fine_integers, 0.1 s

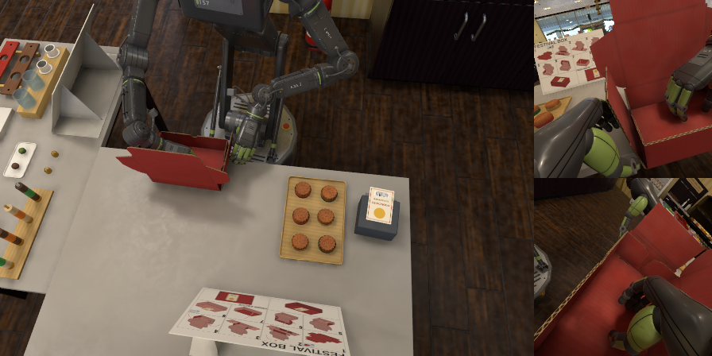R 509 -36 798, 1 1 -100, -14 99 0, 43, tips 15 19 124, 22 77 126, 4 76 126, -12 76 122, -27 78 109. L 440 128 834, 31 -40 -86, -95 -22 -24, 57, tips 15 -10 125, 20 -83 125, 4 -83 125, -13 -83 122, -27 -86 109. Base. Camera 1043 466 2011, -41 -15 -90, -27 96 -4
50878,-3554,79758,-2203,31277,74,4330,1500,1852,12447,2164,7747,12562,432,7618,12554,-1233,7600,12153,-2722,7777,10924,43981,12823,83402,22386,-18976,7799,5748,1523,-1044,12469,2032,-8332,12526,417,-8253,12539,-1262,-8334,12189,-2720,-8561,10922,0,0,0

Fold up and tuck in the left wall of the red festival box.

50631,-4154,78175,-2287,31366,-1,5204,1180,904,12511,2157,7675,12589,426,7556,12570,-1235,7581,12149,-2719,7759,10925,44317,12841,85600,21223,-19164,6685,5797,1509,-1033,12468,2094,-8404,12528,415,-8252,12543,-1261,-8430,12190,-2735,-8587,10934,0,-18,-5
